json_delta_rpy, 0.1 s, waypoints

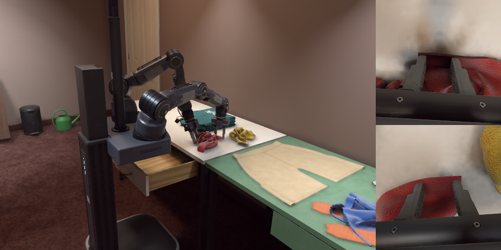R 646 15 796, 0 0 -100, 60 -80 0, 40. L 474 37 799, 17 -33 -93, 89 45 0, 34. Base. Camera -519 -1323 1491, 53 78 -33, 83 -56 2

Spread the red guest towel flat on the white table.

{"right": {"position": {"x": -0.8, "y": -0.5, "z": -4.8}, "rotation": {"roll": 0.0, "pitch": 0.2, "yaw": -0.3}}, "left": {"position": {"x": 1.3, "y": -2.2, "z": -4.3}, "rotation": {"roll": 0.2, "pitch": 0.0, "yaw": 0.1}}, "base": {"forward": 0.6, "left": -0.1, "turn_left": 0.0}}
